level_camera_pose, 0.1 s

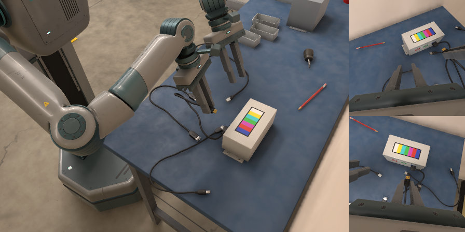R 54 635 557, 30 94 -15, -48 1 -88, 19. L 161 630 680, 31 85 -42, -80 -1 -60, 34. Camera 730, -6 77 64, 100 8 0
R514659389530594485452501412019 L540657420531585458420499440034

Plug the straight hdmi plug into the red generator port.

R525661401524596484443501418000 L548657435528583452414499448034
